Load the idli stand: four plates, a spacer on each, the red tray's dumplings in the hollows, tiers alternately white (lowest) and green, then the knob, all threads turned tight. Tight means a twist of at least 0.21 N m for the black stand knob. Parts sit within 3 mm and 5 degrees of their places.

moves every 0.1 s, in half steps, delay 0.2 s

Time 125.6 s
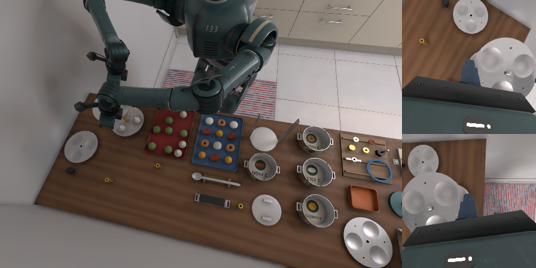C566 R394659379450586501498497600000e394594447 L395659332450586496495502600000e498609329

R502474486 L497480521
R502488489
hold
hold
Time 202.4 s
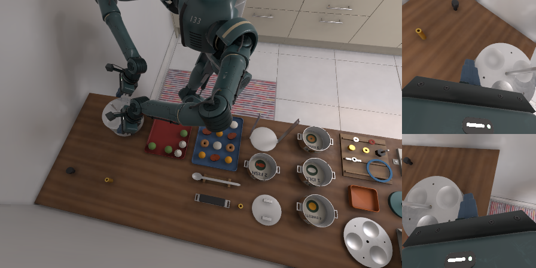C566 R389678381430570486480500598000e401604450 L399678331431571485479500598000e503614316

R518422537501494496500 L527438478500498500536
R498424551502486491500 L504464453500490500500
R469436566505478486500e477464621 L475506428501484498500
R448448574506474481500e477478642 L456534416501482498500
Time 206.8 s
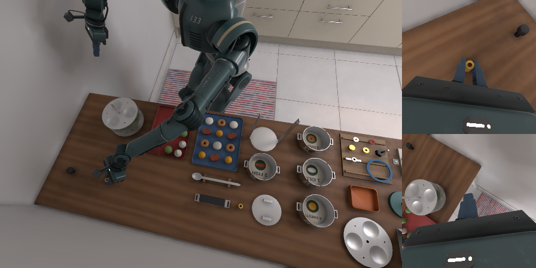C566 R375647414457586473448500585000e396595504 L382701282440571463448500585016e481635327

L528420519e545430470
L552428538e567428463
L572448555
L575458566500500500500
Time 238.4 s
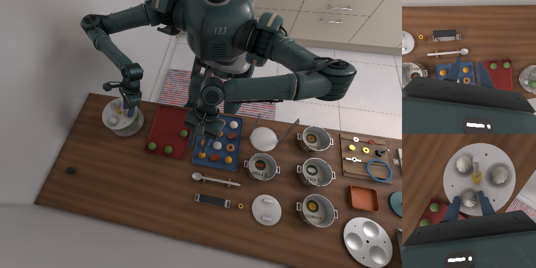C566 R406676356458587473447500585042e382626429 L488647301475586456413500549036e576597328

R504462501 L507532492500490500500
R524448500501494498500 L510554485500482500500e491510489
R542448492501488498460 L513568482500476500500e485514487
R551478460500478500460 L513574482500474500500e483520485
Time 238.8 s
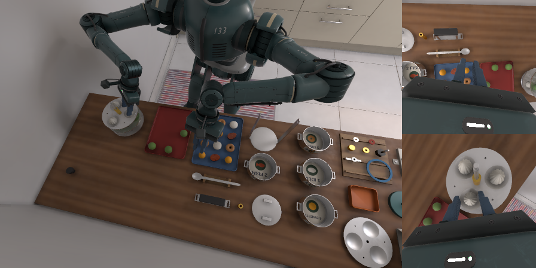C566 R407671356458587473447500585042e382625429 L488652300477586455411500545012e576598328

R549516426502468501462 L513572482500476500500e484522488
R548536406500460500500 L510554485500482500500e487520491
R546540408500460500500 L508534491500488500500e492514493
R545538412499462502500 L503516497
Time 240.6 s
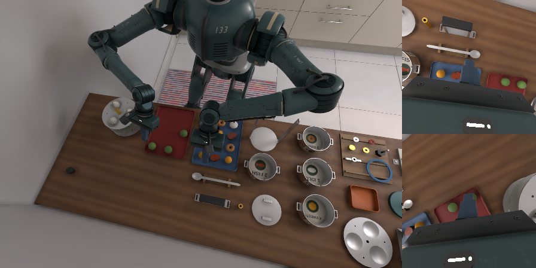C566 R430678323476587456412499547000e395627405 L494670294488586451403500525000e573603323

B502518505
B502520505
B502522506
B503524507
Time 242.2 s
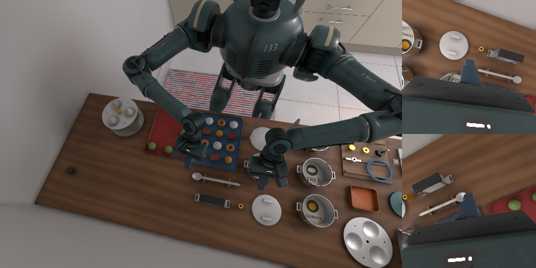C566 R478678291480587454408499539000e436627370 L544670268492586450401500516000e621603304

B505541512
B504542512
B504542512
B504542512
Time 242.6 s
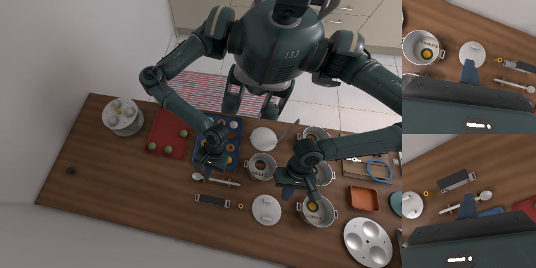C566 R497678280481587454407499536000e453627357 L564670259494586450401500512000e640603298

B505541512
B505540512
B505540512
B504540511
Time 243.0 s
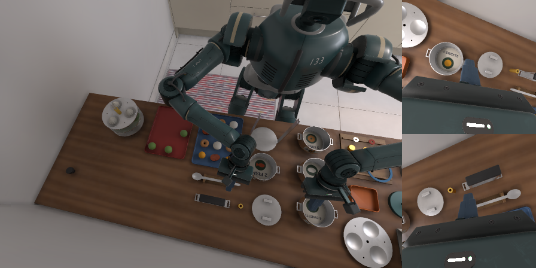C566 R518678269483587453406499533000e470627345 L585670251496586450400500509000e659603292

B504539511
B504537511
B504536510
B504535510
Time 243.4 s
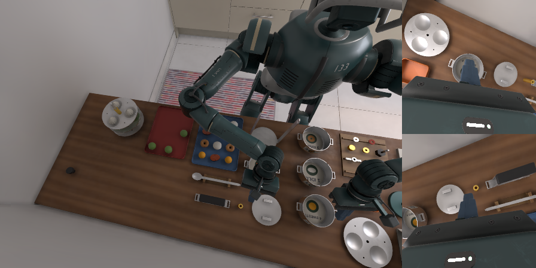C566 R537678259485587453404499529000e487627334 L606670244497586450400500505000e678603288

B504534510
B504532509
B503531509
B503529508
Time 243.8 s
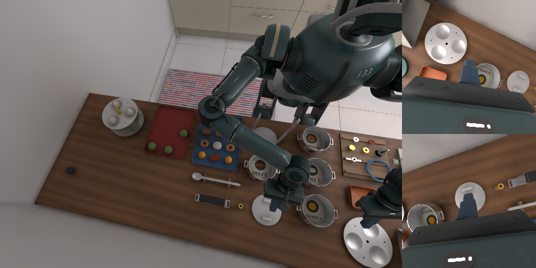C566 R555678252486587452404499527000e502627324 L623670238499586450400500502000e694603284

B503527508
B503525507
B502522507
B502520506
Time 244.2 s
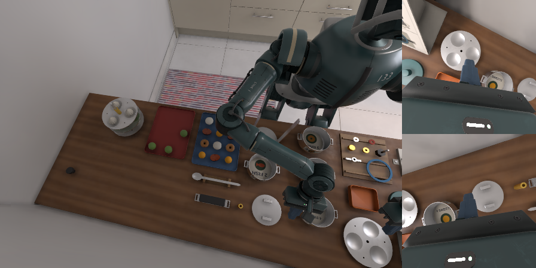C566 R570678246487587452403499524000e515627317 L638670234500586450400500500000e708603281

B502518505
B502516504
B502513504
B502511503
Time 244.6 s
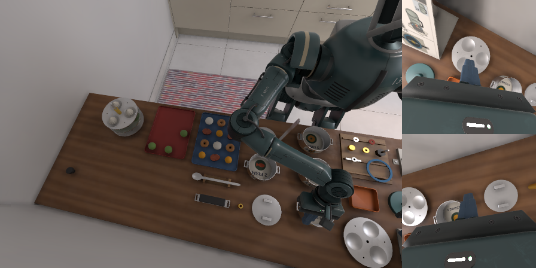C566 R580678242488587451403499522000e525627312 L649670231501586450400500498000e718603280

B501509502
B500506502
hold
hold
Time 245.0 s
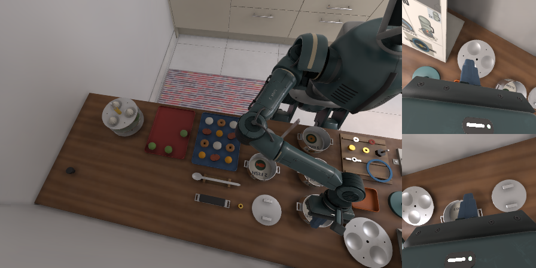C566 R586678239489587451402499522000e530627309 L655670229501587450400500497000e724603279

hold
hold
hold
R504496520 L505514497500496500500
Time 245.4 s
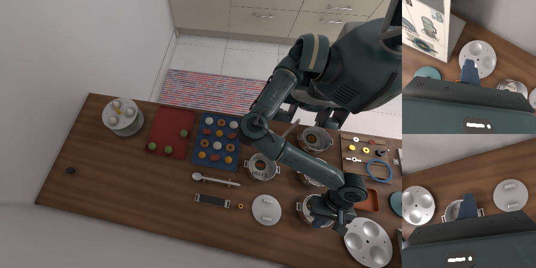C566 R587678239489587451402499521000e531627309 L656670229502586450400500497000e724603279

R510490540 L512532492500490500500
R523482565498498499500 L523554486500482500500
R535478581 L530568484500476500500
R555476583501494498500 L533574484500474500500
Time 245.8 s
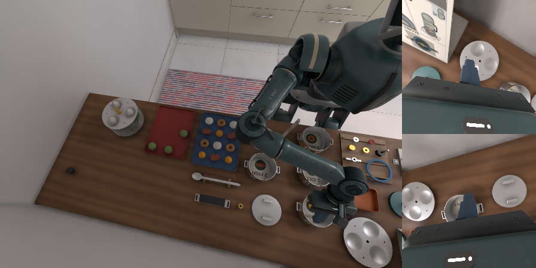C566 R588676245489587451402499521000e529627310 L658674228504586450400500492000e724605278

R576478574503492500500 L530570481500476500500e488530487
R593480563502488501500 L523556486500480500500e488522489
R600482553500486500500 L516536490500486500500e492516493
R603482543501482498500 L508518497e497508497
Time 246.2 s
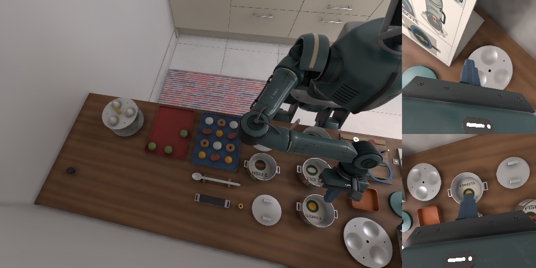C566 R601671261492587451401500517000e531625309 L664689224513587452403500475000e722612276

R604484527501480498500
R590494488500472500500
R570504450500466500500
R527522420500468500500e508510497
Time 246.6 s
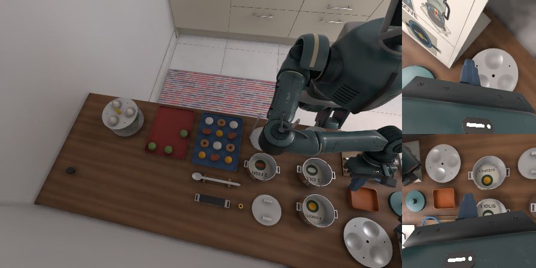C566 R623668268499587450400500503000e546622300 L666693224515587452405500470000e721614275

R488536407500476500500e485520505
R462546403498482499500e472524510
R454550407498486499500
R449550410498488499500
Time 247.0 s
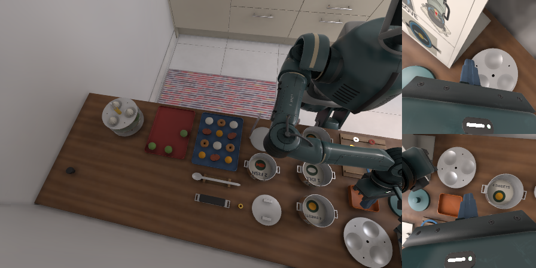C566 R627673252508587451402500483000e550624298 L666692224515587452404500470000e721614275

R449550410498488499500
R457550406499490502500
R468548403499492502500
R489540403
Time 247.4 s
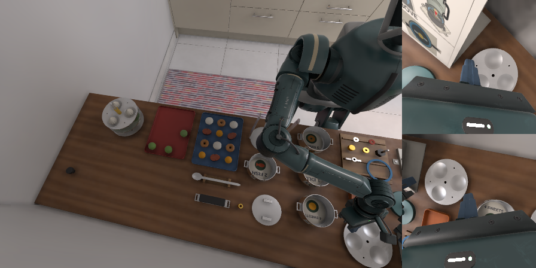C566 R618683233514587452404500474000e546630300 L666692224515587452404500471000e721614275

R504532408498498499500
R512522428
R510514453
R503506476
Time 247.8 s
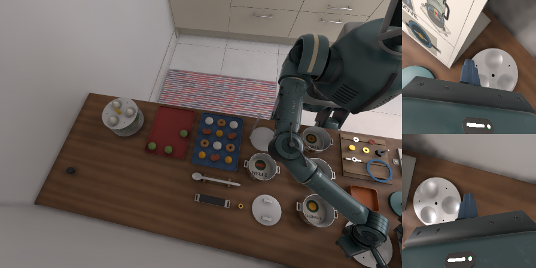C566 R617691214515587453404501470000e556636296 L666692224515587452404500470000e721614275

R498502490
hold
hold
hold
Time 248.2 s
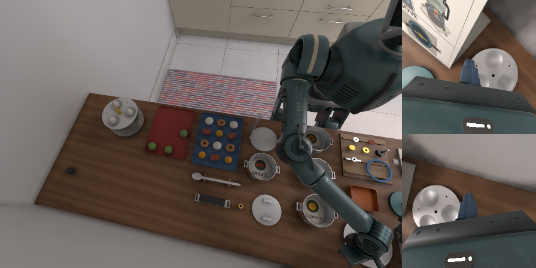C566 R618692209515587452404500470000e563637295 L666692224515587452404500470000e721614275

hold
L502500501
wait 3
R505510510 L503510508
R510522519 L508522518
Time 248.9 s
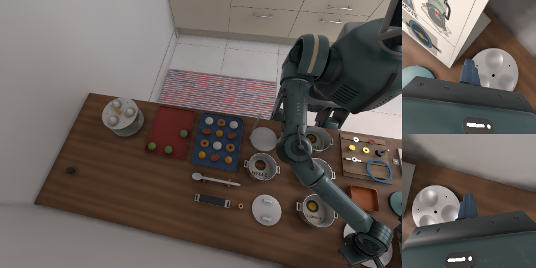C566 R618692209515587452404500470000e563637295 L666692224515587452404500470000e722614275

R514538526 L510538525
R514546526 L509546524
R510544519 L505542515
R503532508 L503530505
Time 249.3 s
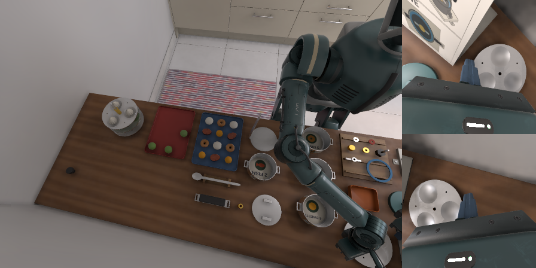C566 R620698214515587452404500470000e562639295 L668698228515587452404500470000e723616275

R503518503 L496516499
R509506502 L491506498
R513500503 L486500495
R517500505 L486500495
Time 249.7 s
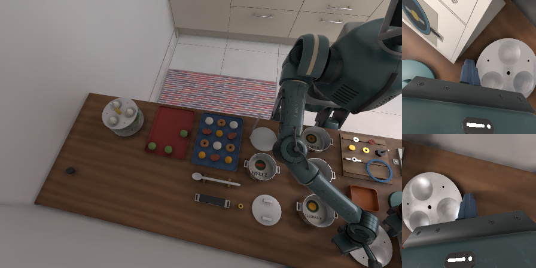C566 R621704215515587452404500471000e562643296 L667704229515587452404500471000e722620275

R516500503 L486500495
R514496505 L486496495
R516480506 L487478497e491486498
R515456508 L484456500e500472503
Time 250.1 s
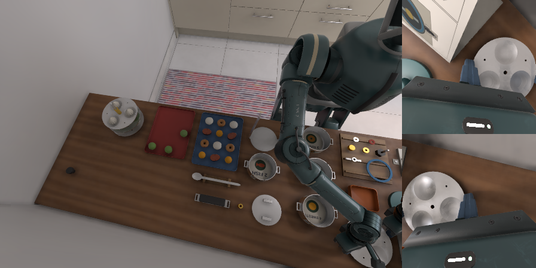C566 R623704216514587452404499471000e564643296 L666704228516587453405501470000e720620273

R498434520500500497500 L469434508497506503500e497466503
R479426533500502497500 L451426516497508503500e489464501
R455434545501506496500 L429432526499512504500e473466495
R439448558501508496500 L413446533499514504500e457472489
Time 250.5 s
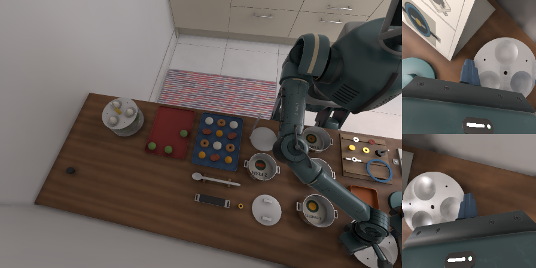C566 R620694218512586451404498473000e561638296 L663695229516587453404502471000e719615274

R432456563501510496500 L406454537499516504500e450474488
R432458563501510496500 L406456537499516504500e444478488
R432458563501510496500 L406456537499516504500e441474491
R430456564501510496500 L405456539499516504500
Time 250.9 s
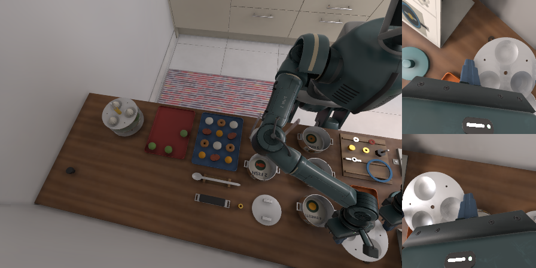C566 R604684228508586450402498481000e543632301 L648684236513587452402502479000e712609272

R429458563502510494500 L405456539499518504500
R430458561501510496500e433476558 L405456539499516504500
R430460561501510496500e436474564 L403456538499516504500e457486497
R432458560501510496500 L405456539498516506500e435480504
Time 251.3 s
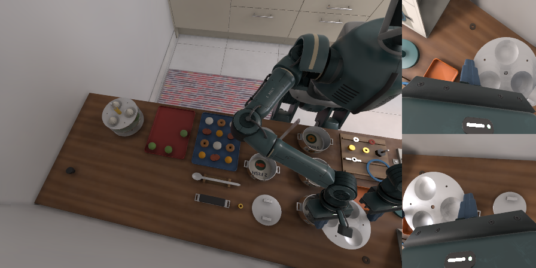C566 R586675241503586450400498491000e526627312 L631676244508587451401503488000e699605271

R430458561501510496500 L402458542499516504500
R429456563501510496500 L401454541499516504500
R430460561501510496500 L403458540500516506500
R433460558501510496500 L403458540500516506500
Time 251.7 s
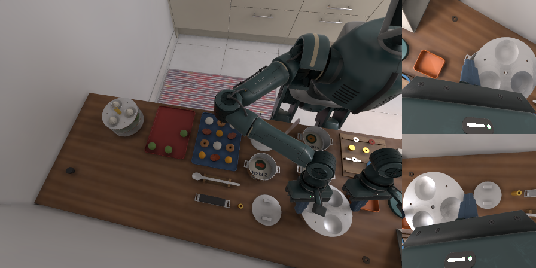C566 R569667253498586450400498501000e513623327 L613667252504587450400503498000e685600271

R433458558500510497500 L402456542500516506500
R432458560500510497500 L402456542500518506500
R434460557500508497500 L405458542500518506500
R441462552500508497500 L410462538500516506500
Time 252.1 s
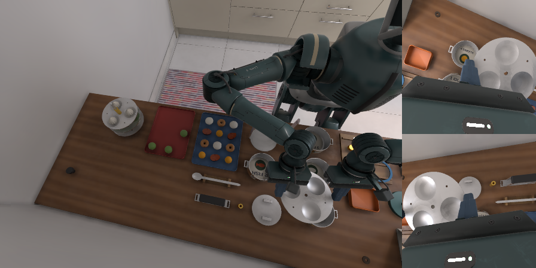C566 R551659265493586450401498510000e505621345 L596659260499587450400503507000e671598275

R456470541500506494500 L426470533500512506500
R476480527500502494500 L446478525500510506500
R495490512500500497500 L467488514
hold
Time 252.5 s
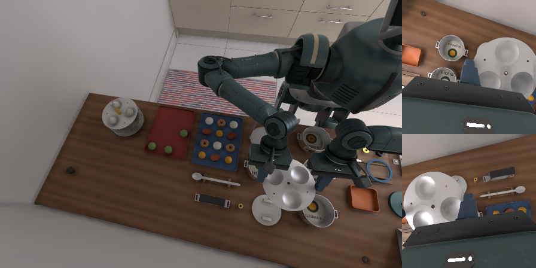C566 R538652275490587451402499518000e501621361 L581652267495587450401503515000e658596280

L486496507
hold
hold
L488498505 B499498498
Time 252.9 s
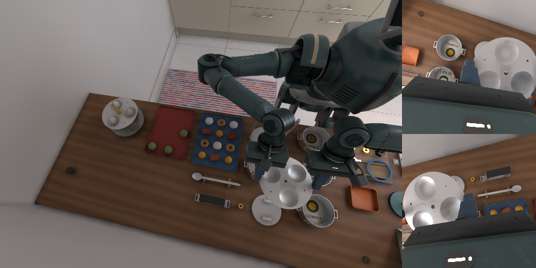C566 R536651276489587451402498519000e501621364 L580651267494587450401503516000e656596281

B499495496
B498491492
R514500499 B497487489
B495483486
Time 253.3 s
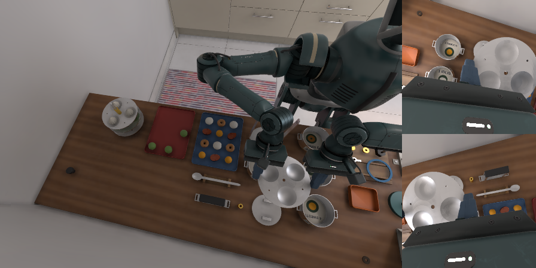C566 R534651277488587451402498520000e500621365 L578651268494587450401503517000e655596282

B494480483
B493477480
B493474477
B492471475
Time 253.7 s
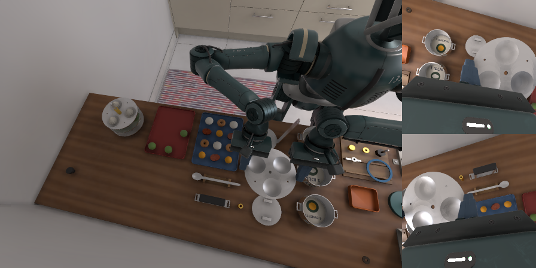C566 R524651286486587452403498524000e494621374 L567651275492587451402503521000e645596284

B491468473
B490466472
B489464470
B489463468
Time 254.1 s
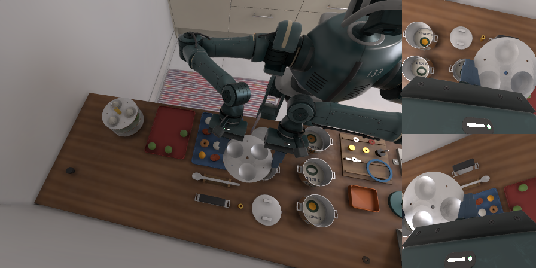C566 R506651301483587453405498531000e484621390 L548651287488587452404503528000e628596290

B489462467
B489461466
B488461466
B488461466
